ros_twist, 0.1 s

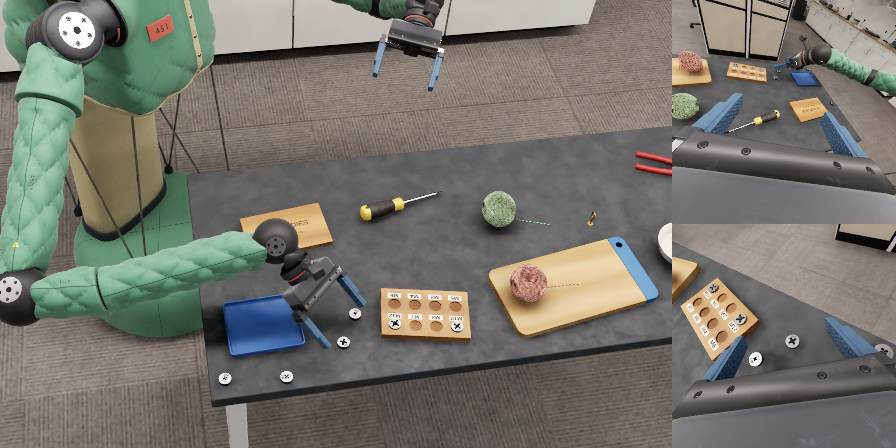R 855 -334 64, 79 -1 -62, -1 -100 0, 110. L 677 141 259, 32 -88 -34, -93 -36 7, 110. Camera 1342 -1195 1611, -32 53 -78, 82 57 5

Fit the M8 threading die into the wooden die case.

right_twist: {linear: {x: 0.000, y: 0.000, z: -0.004}, angular: {x: 0.00, y: 0.00, z: 0.00}}
right_gripper: {position: 0.073}
left_twist: {linear: {x: 0.000, y: 0.000, z: 0.000}, angular: {x: 0.00, y: 0.00, z: 0.00}}
left_gripper: {position: 0.110}
